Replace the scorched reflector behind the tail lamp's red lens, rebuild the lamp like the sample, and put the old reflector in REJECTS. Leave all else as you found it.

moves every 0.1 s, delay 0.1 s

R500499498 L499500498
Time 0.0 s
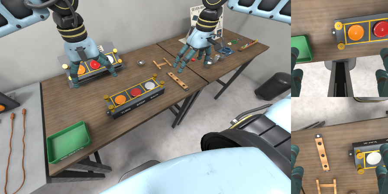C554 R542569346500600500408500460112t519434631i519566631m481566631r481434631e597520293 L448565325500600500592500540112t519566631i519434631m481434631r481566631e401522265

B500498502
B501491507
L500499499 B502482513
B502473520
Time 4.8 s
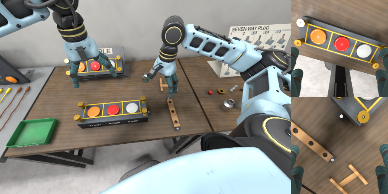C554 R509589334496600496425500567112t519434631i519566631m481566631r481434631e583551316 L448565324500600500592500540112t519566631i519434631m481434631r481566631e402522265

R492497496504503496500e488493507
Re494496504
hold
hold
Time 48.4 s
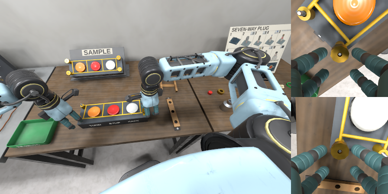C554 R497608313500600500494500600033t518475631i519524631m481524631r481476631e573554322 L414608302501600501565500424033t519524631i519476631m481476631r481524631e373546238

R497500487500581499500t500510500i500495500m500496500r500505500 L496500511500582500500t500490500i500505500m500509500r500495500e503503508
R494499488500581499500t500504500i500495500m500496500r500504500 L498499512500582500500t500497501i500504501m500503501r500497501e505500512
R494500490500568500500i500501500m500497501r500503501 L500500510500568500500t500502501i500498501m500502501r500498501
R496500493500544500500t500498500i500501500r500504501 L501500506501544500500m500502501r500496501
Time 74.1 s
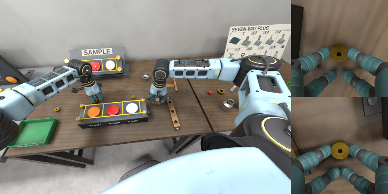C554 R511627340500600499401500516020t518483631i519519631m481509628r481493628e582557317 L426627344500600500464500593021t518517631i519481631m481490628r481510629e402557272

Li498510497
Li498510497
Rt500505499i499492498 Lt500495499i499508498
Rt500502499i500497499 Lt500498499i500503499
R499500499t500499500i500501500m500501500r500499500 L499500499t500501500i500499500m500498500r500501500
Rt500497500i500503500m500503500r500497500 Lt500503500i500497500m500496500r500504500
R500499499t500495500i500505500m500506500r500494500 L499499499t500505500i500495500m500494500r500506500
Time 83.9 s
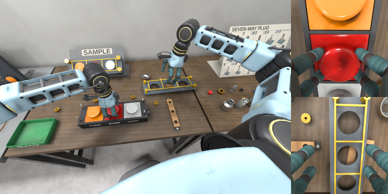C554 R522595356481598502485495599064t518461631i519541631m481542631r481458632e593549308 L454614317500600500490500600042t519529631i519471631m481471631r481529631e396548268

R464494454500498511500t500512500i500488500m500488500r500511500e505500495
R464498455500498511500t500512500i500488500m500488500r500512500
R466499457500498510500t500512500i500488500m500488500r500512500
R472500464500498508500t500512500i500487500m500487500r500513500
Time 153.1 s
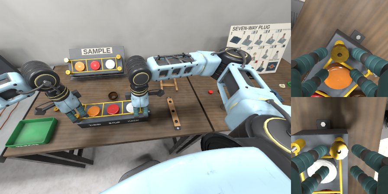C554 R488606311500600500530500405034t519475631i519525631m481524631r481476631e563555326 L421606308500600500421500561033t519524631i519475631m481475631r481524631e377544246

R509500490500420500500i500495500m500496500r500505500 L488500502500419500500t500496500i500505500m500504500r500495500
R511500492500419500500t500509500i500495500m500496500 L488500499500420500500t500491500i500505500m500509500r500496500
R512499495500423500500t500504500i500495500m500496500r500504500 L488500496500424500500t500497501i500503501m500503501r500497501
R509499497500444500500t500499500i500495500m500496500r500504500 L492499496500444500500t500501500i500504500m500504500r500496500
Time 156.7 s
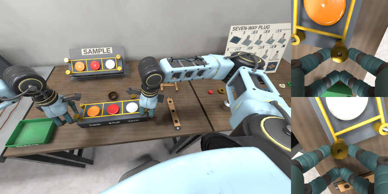C554 R497606311500600500537500593019t518482630i519518631m481506627r481494627e572558322 L414606304500600500523500403020t519518631i519482631m481494627r481506627e373546239

R502500508500447500500t500497500i500503500m500503500r500497500 L504499491500446500500t500503500i500497500m500497500r500503500
R502500511500428500500t500495500i500505500m500505500r500495500 L506500489500428500500t500505500i500495500m500495500r500505500
R499500511500422500500t500494500i500506500m500511502r500488502 L508500490500421500500t500507500i500494500m500488502r500511502
R497499511500419500500i500504500m500512503r500487503e498496501 L510500491500420500500t500503500i500496500m500487503r500513503e501498500
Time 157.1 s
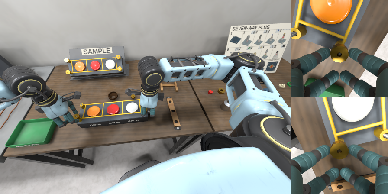C554 R497606313500600500494500600028t518478631i519522631m481510627r481490627e573558322 L414606302500600500563500422028t519522631i519478631m481490627r481510627e373546238

R494499510500419500500t500499500i500502500m500511503r500488503e495496503 L512499494500419500500i500499500m500488503r500511503e501497503
R492499509500418500500m500508502e493495503 L513499496500419500500r500507502e504496505
R490500506500419500500r500495502 L513500499499419500500m500495501r500504501
R489500504500419500500m500503501 L513500502499418500500m500497501r500503501
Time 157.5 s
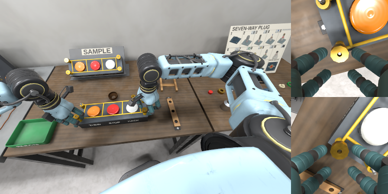C554 R495606316500600500418500557033t518475631i519525631m481522630r481478630e571557323 L418606300500600501600500500033t519524631i519475631m481478630r481522630e373545239

R488500501500419500500 L512500505500418500500
R488499498500418501500 L510499507500418500500
R488499495500418501500e488498504 L508499509500419500500e506497512
R489499492500418501500e488497504 L506499510500419500500
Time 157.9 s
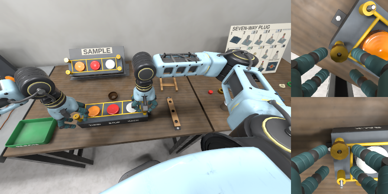C554 R492606317500600500404500472033t518476631i519525631m481524631r481476631e567557324 L421606302500600500562500579033t519524631i519475631m481476631r481524631e375545242

R491499490501419500500e489496504 L503500511500419500500
R494500489501419500500 L500500512500418500500
R496500487501419500500 L497499511500418500500
R499500487500419500500 L495499510500419500500
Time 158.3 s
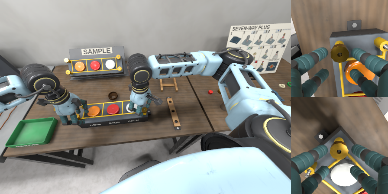C554 R489606314500600500462500407033t518476631i519525631m481524631r481476631e564556325 L422606306500600500477500597033t519524631i519476631m481476631r481524631e377544245

R501499486500419500500 L493499508500419500500
R504499487500419500500i500499500r500501500e501497500 L491500507500419501500i500501500e501497502
R507499488500418500500t500503499i500493498m500494498r500507498e503497499 L489500504500419501500t500497500i500506499m500506499r500494499
R509500490500419500500t500504500i500495500m500495500r500505500e506497498 L488499502500419500500t500496500i500505500m500504500r500496500
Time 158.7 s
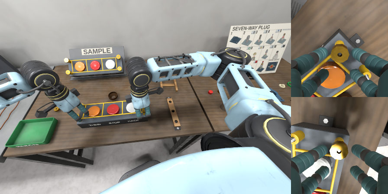C554 R489606310500600500549500413033t518476631i519525631m481524631r481476631e564556325 L420606309500600500410500543032t519524631i519476631m481476631r481524631e377544246

R511500492500419500500t500509500i500495500r500505500e510496498 L488499499500419500500t500496500i500505500m500504500r500496500
R512500494500423500500t500503501i500497501m500497501r500504501 L488499497500423500500t500496500i500504500m500504500r500496500
R509500496500443500500t500498500i500496500m500496500r500504500 L492500496500443500500t500496500i500505500m500504500r500496500
Ri500501500m500495500r500504500 L495499497t500501500i500501500m500504500r500496500
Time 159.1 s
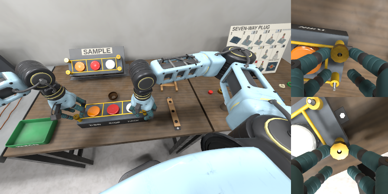C554 R492606308500600500598500482023t518480631i519519631m481519631r481482631e567554325 L416605309500600500409500458023t518520631i519480631m481481631r481519631e376543244

R503499499t500504499i500496499m500497499r500504499 L499499498500486500500t501500500m500501500r500499500
Rt500510498i500488496m500491497r500510496 Lt500495498i500508497m500506498r500494498
Rt500514496i500481493m500485494r500516493 L500500499t500489497i500516494m500512495r500488495
Rt500514495i500480492m500485493r500515493 Lt500487496i500521492m500517493r500483493
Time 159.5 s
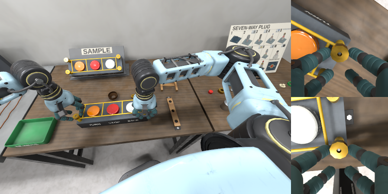C554 R493605308500600500600500500021t518481631i519518631m481512629r481489629e567554324 L415605309500600500419500442021t519519631i519482631m481485630r481514630e376543243

R500500499500504500500t500514495i500479491m500489495r500511495 L501500499500504500500t500488496i500520492
R497500500500525500500 L504499501500525500500t500487496i500521492
R493499501500549500500 L508499502500549500500e504499508
R490499503500567500500 L511500502500568500500e504498508
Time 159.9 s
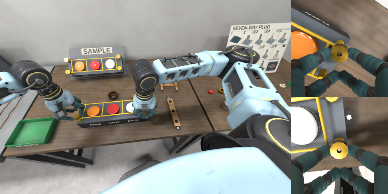C554 R493605308500600500600500493019t518482631i519517631m481507627r481495627e567554325 L415605309500600500415500447019t519517630i519482631m481494627r481506627e376543244

R490499506500576500500 L513500500501577500500
R492500508500580500500 L513500497501580500500
R493500510500581500500 L513500495501581500500
R496499511500581500500 L512500492500581500500
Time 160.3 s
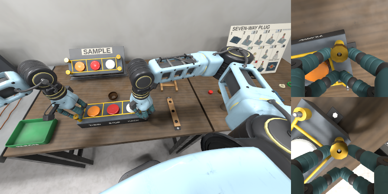C554 R489606310500600500558500418019t518482631i519517631m481507627r481495627e564556325 L419606309500600500406500533019t519517631i519482631m481494627r481506627e377544246

R498499512500581500500 L510500490500581500500
R502499512501582500500e503500499 L508500488500581500500e498500496
R504500511500582500500e505499499 L505500487501581500500e496499494
R507500510500581500500 L502500486501582500500e496499492
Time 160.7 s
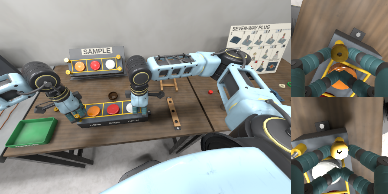C554 R488606314500600500472500404019t518482631i519518631m481507627r481495627e564556325 L422606306500600500467500594019t519518631i519482631m481494627r481506627e377544245

R509499509500581500500 L499500486500582500500
R511499506500581500500 L496500487500581500500
R513499504500581500500 L494500488500581500500
R514500501500581500500 L491500490500581500500
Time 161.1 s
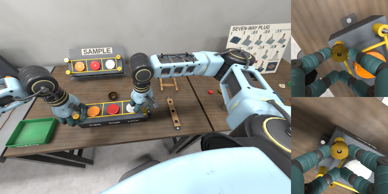C554 R491606317500600500408500462019t518482631i519517631m481507627r481495627e568557324 L422606302500600500554500584019t519518631i519482631m481494627r481506627e375545242

R514500498500582500500e512500496 L490500492500582500500e495500491
R513499495500582500500 L488500495500582500500
R512499493499581500500 L488500497500581500500
R510499490499581500500 L488500500500581500500
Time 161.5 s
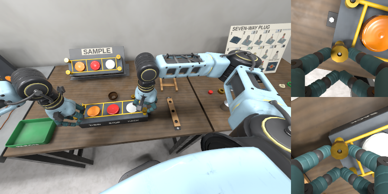C554 R495606317500600501413500549019t518483630i519518631m481507627r481495627e572557322 L418606300500600500599500510019t519517631i519482631m481494627r481506627e373545238

R508500488499581500500 L488500503500581500500
R505500487500581500500e502501499 L490500506500582500500e500500501
R503499486500582500500e499500500 L491500508500582500500e501499503
R500499486500582500500e496501501 L494500510501582500500e503499506
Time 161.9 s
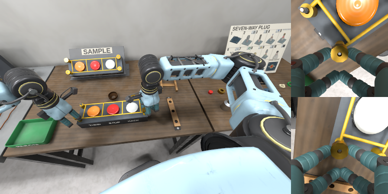C554 R497606313500600500484500599019t518483630i519518631m481507627r481495627e573558322 L415606302500600500570500429019t519517631i519482631m481494627r481506627e373546238

R498499488500573500500t500510496i500485494m500494497r500506497e494502502 L496500510501573500500t500490496i500516494m500505498r500495498
R499500494500531500500t500503499i500495498m500498499r500502499 L499500504500532500500t500497499i500505498m500502499r500498499
R501499502500484500500t500499500i500501500m500501500r500499500 L501499496500484500500t500501500i500499500m500499500r500501500
R503499508500447500500t500497500i500503500m500503500r500497500 L504499491500446500500t500503500i500497500m500497500r500503500
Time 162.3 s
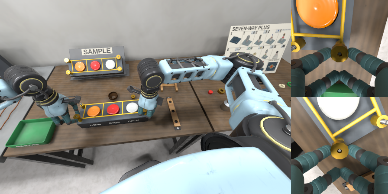C554 R497606310500600500546499589020t518482630i519518631m481507627r481495627e572558322 L413606304500600500513500401020t519518631i519482631m481494627r481506627e374546239

R502499511500429500500t500495500i500504500m500505500r500495500 L506499489500428500500t500505500i500495500m500495500r500505500
R499500511500422500500t500493500i500506500m500511502r500487502 L509500490500422500500t500507500i500494500m500488503r500512503e500498499
R497500511500419500500t500495500i500504500m500512503r500486503 L510500491500420500500t500504500m500487503r500513503e501496501
R494500510500418500500t500499500i500502500m500511503r500488503 L512500494500419500500i500498500m500489503r500511503
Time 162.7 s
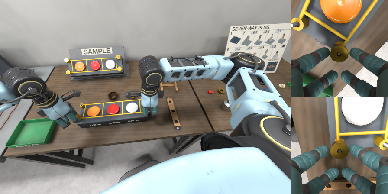C554 R497606314500600500472500596032t518476631i519524631m481515628r481487628e573558322 L415606301500600500578500438032t519524631i519476631m481486628r481514628e373546238

R492499509500418500500r500492502e492495504 L513499496500418500500m500493502r500508502
R490499506500419500500m500504501 L513499499500418500500m500496501
R489499504500419500500r500497501 L513499502500418500500m500497501
R488500501500419500500 L512500505500419500500
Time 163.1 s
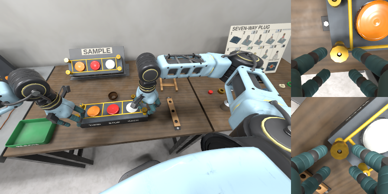C554 R494606317500600500407500538033t518476631i519525631m481523631r481477630e570557323 L419606301500600500597500523034t519525631i519475631m481477631r481523631e374545240

R488500498501418500500m500501500 L510500507500419500500e506497513
R488500495501418500500 L508500509500419500500
R489499493500418500500 L506499510500418500500
R491499491500419500500e490495504 L503499511500418500500
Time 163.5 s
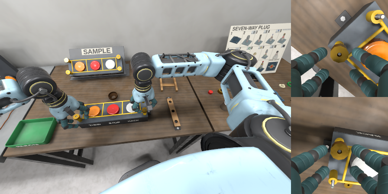C554 R491606316500600500413500451033t518476631i519525631m481524631r481476631e566557325 L422606303499600500543500590034t519525631i519475631m481476631r481524631e376544243

R493499489500419500500 L500499512500419500500
R496500487500419501500 L497500511500419500500
R499500486500419500500 L495500510500419500500e502498504
R502500486500419500500 L493500508500419500500e501497502
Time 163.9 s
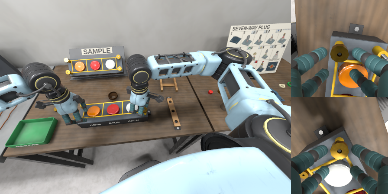C554 R488606313500600500484500401033t518476631i519525631m481524631r481476631e563556325 L422606307500600499456500590034t519525631i519475631m481476631r481524631e377544246

R504499487500419500500i500499500r500501500 L491499507501418500500t500499500i500501500m500501500e501496501
R507499488500419500500t500503500i500493499m500494499r500506499 L489499505500418500500t500496499i500507498m500506498r500494498
R509499490500419500500t500504500i500495500m500496500r500505500 L488499502500419500500t500496500i500506500m500505500r500496500
R511499492500418500500t500509500i500495500m500496500r500505500 L487499499500419500500t500493500i500505500m500505500r500496500
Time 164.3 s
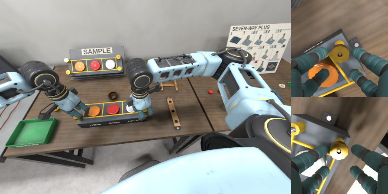C554 R489606310500600500567500426029t518477631i519522631m481522631r481478631e564555325 L419606309500600500402500521029t519523631i519478631m481478630r481522630e377544246

R512500494500422500500t500504500i500496500m500496500r500504500e511496497 L488499496500423500500t500496501i500504501m500503501r500497501
R509500496500443500500t500499500i500495500r500504500 L492500496500444500500t500498500i500501500m500504500r500496500
Ri500501500m500496500r500504500 L496500497500468500500t500502500i500500499m500504500r500496500
Rt500501500i500499500m500499501r500501500 Lt500497499i500505498m500503499r500498499
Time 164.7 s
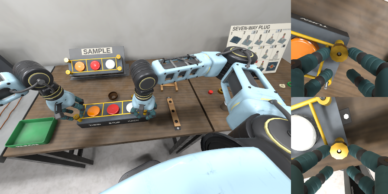C554 R493606308500600500600500494023t518480631i519519631m481518630r481483631e567554324 L415606309500600500415500448023t519519631i519480632m481483631r481518631e376544244

Rt500506498i500492497m500494498r500506498 L500500499500495500500t500492498i500512496m500509497r500492497
Rt500511497i500484494m500488495r500512495 Lt500487495i500519493m500515493r500485494
Rt500514495i500479491m500483492r500517492 L500499499t500486495i500521492m500516493r500484493
R500499499500504500500m500487494r500513494 L501499499500504500500r500489495
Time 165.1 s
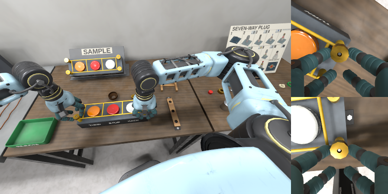C554 R493606308500600500600500500020t518482630i519518631m481510628r481491628e567554324 L415606309500600500419500442020t519518631i519482631m481493627r481508627e376544243

R497499500500525500500i500479492m500492497 L504499501500525500500i500521492m500507497r500493497
R493499501500549500500 L508499502500549500500
R491500503500567500500 L511499502500568500500
R490500506500576500500 L513499500500577500500e504500508
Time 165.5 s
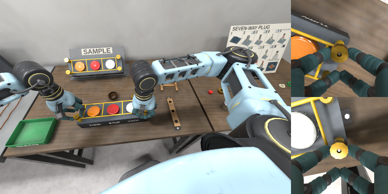C554 R491606308500600500595500470019t518482630i519517631m481506627r481494627e565555325 L416606309500600500405500469019t519517630i519482631m481495627r481507627e376544245

R491499508500580500500 L513499497500580500500e504498507
R493499510501581500500 L513499495501581500500
R496500511501581500500e497500501 L512499492501581500500
R499500512501581500500 L510499490501581500500
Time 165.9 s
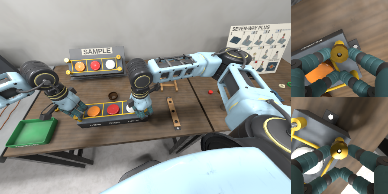C554 R489606311500600500538500408019t518482630i519518631m481506627r481494627e563556325 L420606309500600500416500554019t519518631i519482631m481495627r481507627e377544246

R502499512500581500500 L507499488500581500500
R504499511500582500500 L505499487500581501500
R507500510500582500500 L502499486500581501500e497500494
R510500509500581500500 L499499486500581500500e496499492
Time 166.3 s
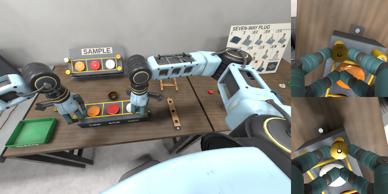C554 R489606315500600500451500413019t518482630i519518631m481506627r481494627e565556325 L423606305500600500489500599019t519518631i519482631m481495627r481507627e376545244

R512499506500581500500 L496499487500581500500e495500490
R513499504500581500500 L494499488500582500500e494501488
R513500501500581500500 L492499490500582500500e494502488
R514500498500581500500 L490499492500582500500e495501489
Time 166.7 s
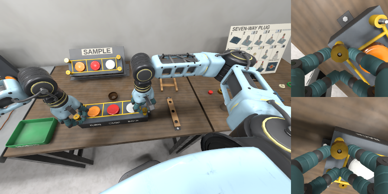C554 R492606317500600500401500484019t518482630i519518631m481506627r481494627e569557323 L421606302500600500571500570019t519518631i519482631m481495627r481507627e374545241

R513500495500582500500 L488499495500581500500e496502491
R512499492500582500500 L488499497500581500500e496501491
R510499490500581499500 L488499500500581500500e498502495
R508499488500581500500 L488499503500581500500e498501496
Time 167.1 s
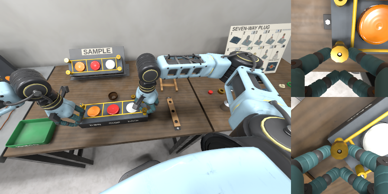C554 R496606316500600500426499567019t518482630i519518631m481506627r481494627e572558322 L417606300500600500599500488019t519518631i519482631m481495627r481507627e373545238

R505500487500581500500 L490499506500582500500e499501499
R503500486500582500500 L491499508501582500500e502501504
R500500486499582500500e497502501 L494499510501582500500e503501505
R498499488499573500500t501509498i500484494m500495498r500506498 L496499510500573500500t500490497i500516494m500505498r500495498e502501506
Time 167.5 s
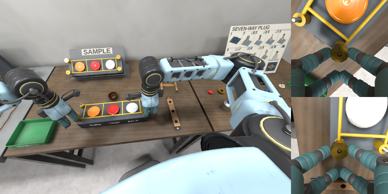C554 R497607313500600501495499600019t518482630i519518631m481506627r481494627e573558322 L414606302500600500562500421019t519518631i519482631m481495627r481507627e373546238

R499499494500531500500t500503499i500494498m500498499r500502499 L499499504500532500500t500497499i500505498m500502499r500498499e501500503
R501500502500483500500t500499500i500501500m500501500r500499500 L501499496500484500500t500501500i500499500m500499500r500501500e499500498
R502500507500446500500t500497500i500503500m500503500r500497500 L504499491500446500500t500503500i500497500m500497500r500503500e499500497
R502500510500429500500t500495500i500505500m500505500r500495500 L506499489500428500500t500505500i500495500m500495500r500505500e498498495
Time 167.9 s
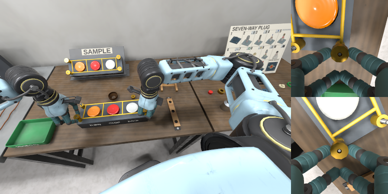C554 R497606311500600500533500594023t518481631i519519631m481508627r481493627e572558322 L413606304500600500527500404023t519519631i519481631m481493627r481508627e373546238

R499500511500422500500t500493500i500506500m500512502r500488502 L509500490500422500500t500507500i500494500m500487502r500511502
R497499512500420500500t500496500m500513503r500487503 L510500491500420500500t500503500i500496500m500486503r500512503
R494499511500419500500t500499500i500502500m500511503r500488503 L512500493500419500500i500498500m500488503r500511503
R492499509500419500500m500507502 L513500496500418500500r500507502
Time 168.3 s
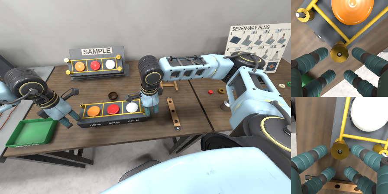C554 R497606314500600500461500592034t518475631i519525632m481517629r481484629e573558322 L416606301500600500585500447034t519525631i519475631m481484629r481516629e373545238

R490499506500418500500m500504501r500495501e490497504 L513500499500418500500m500496501r500505501e504498507
R489500504500418500500e489496505 L513499502500419500500
R488500501500418500500m500502500 L511499505500419500500m500498501
R488500498500419501500 L510499507500419500500
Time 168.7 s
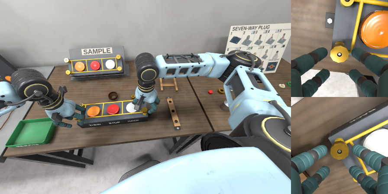C554 R494606317500600500404500527034t518475631i519525632m481523631r481476631e570557323 L419606301500600500594500533033t519525631i519475631m481477630r481524631e374545240

R488499495500419501500 L508500509500418500500
R489499493500419501500 L506500510500418500500
R491499490501419500500e489497504 L504500511500418500500e506499512
R493499489501419500500e490496503 L501499512500419500500e506497510
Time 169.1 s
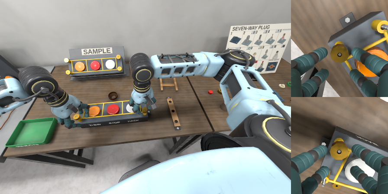C554 R490606316500600499426500433034t518475631i519525632m481525631r481476631e565557325 L422606304500600500522500598033t519525631i519475631m481475631r481524631e376545244

R496499487501418500500e494495502 L497499511500419500500e505496507
R499500486500418500500 L494499510500419500500
R502500486500419500500 L492499509500419500500
R504500487500419500500i500498499 L491499507500419500500i500501500m500501500
